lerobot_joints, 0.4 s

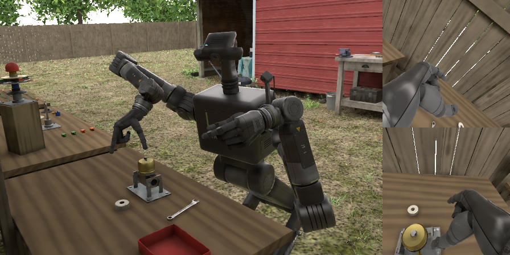R joints 148 44 -118 133 74 -69 132, 455 -117 1001, 24 40 -89, 86 -51 0, 66, tips 16 -8 124, 15 102 125, 6 44 74, -10 40 66, -21 39 60. L joints 47 38 18 141 58 -92 96, 447 242 1123, 54 -80 -27, -84 -55 -5, 41, tips 15 -8 125, 15 -85 126, 6 -44 74, -10 -40 66, -21 -39 59. Torso joints 184. Base. Camera 1068 800 1378, -68 -68 -28, -70 71 -4
{"right_j1.pos": 148.5, "right_j2.pos": 43.5, "right_j3.pos": -118.1, "right_j4.pos": 133.4, "right_j5.pos": 74.3, "right_j6.pos": -69.0, "right_j7.pos": 132.4, "right_grip.pos": 68, "right_thumb_x.pos": 15.5, "right_thumb_y.pos": -7.8, "right_thumb_z.pos": 123.9, "right_index_x.pos": 15.2, "right_index_y.pos": 102.2, "right_index_z.pos": 124.9, "right_middle_x.pos": 6.4, "right_middle_y.pos": 43.7, "right_middle_z.pos": 74.5, "right_ring_x.pos": -9.9, "right_ring_y.pos": 40.2, "right_ring_z.pos": 65.9, "right_little_x.pos": -21.2, "right_little_y.pos": 38.9, "right_little_z.pos": 59.5, "left_j1.pos": 47.2, "left_j2.pos": 38.3, "left_j3.pos": 17.9, "left_j4.pos": 140.5, "left_j5.pos": 58.0, "left_j6.pos": -92.5, "left_j7.pos": 95.6, "left_grip.pos": 43, "left_thumb_x.pos": 15.4, "left_thumb_y.pos": -8.2, "left_thumb_z.pos": 124.7, "left_index_x.pos": 15.1, "left_index_y.pos": -85.1, "left_index_z.pos": 125.6, "left_middle_x.pos": 6.4, "left_middle_y.pos": -43.7, "left_middle_z.pos": 74.1, "left_ring_x.pos": -9.6, "left_ring_y.pos": -40.0, "left_ring_z.pos": 66.0, "left_little_x.pos": -20.9, "left_little_y.pos": -39.1, "left_little_z.pos": 59.2, "t1.pos": 183.7, "forward.pos": 0.0, "left.pos": 0.0, "turn_left.pos": 0.0}

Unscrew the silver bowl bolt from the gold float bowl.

{"right_j1.pos": 150.2, "right_j2.pos": 34.5, "right_j3.pos": -116.1, "right_j4.pos": 128.1, "right_j5.pos": 83.6, "right_j6.pos": -76.5, "right_j7.pos": 134.2, "right_grip.pos": 37, "right_thumb_x.pos": 15.7, "right_thumb_y.pos": 14.0, "right_thumb_z.pos": 109.7, "right_index_x.pos": 15.2, "right_index_y.pos": 81.6, "right_index_z.pos": 112.8, "right_middle_x.pos": 6.3, "right_middle_y.pos": 43.7, "right_middle_z.pos": 74.7, "right_ring_x.pos": -9.9, "right_ring_y.pos": 40.2, "right_ring_z.pos": 66.0, "right_little_x.pos": -20.9, "right_little_y.pos": 38.9, "right_little_z.pos": 59.6, "left_j1.pos": 47.2, "left_j2.pos": 38.3, "left_j3.pos": 17.9, "left_j4.pos": 140.5, "left_j5.pos": 58.0, "left_j6.pos": -92.5, "left_j7.pos": 95.7, "left_grip.pos": 43, "left_thumb_x.pos": 14.9, "left_thumb_y.pos": -8.8, "left_thumb_z.pos": 124.7, "left_index_x.pos": 15.1, "left_index_y.pos": -85.3, "left_index_z.pos": 125.5, "left_middle_x.pos": 6.4, "left_middle_y.pos": -43.8, "left_middle_z.pos": 74.4, "left_ring_x.pos": -9.7, "left_ring_y.pos": -40.1, "left_ring_z.pos": 65.5, "left_little_x.pos": -21.0, "left_little_y.pos": -39.1, "left_little_z.pos": 59.1, "t1.pos": 183.7, "forward.pos": 0.0, "left.pos": 0.0, "turn_left.pos": 0.0}
